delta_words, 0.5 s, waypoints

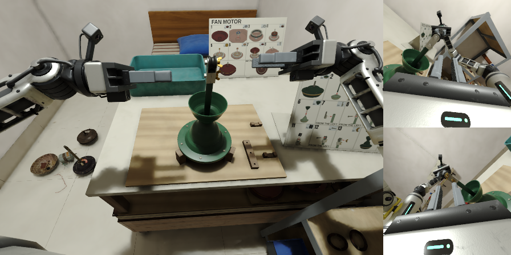R 154 168 344, -100 0 -6, -4 64 77, 25. L -51 168 281, 100 1 6, 6 -52 -85, 21. Base. Head 8 49. Camera 513, 0 75 66, 100 0 0

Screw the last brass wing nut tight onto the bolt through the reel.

R right 8 away 1 tipaway 0 L left 26 near 41 tipaway 0 B500500500 E499500
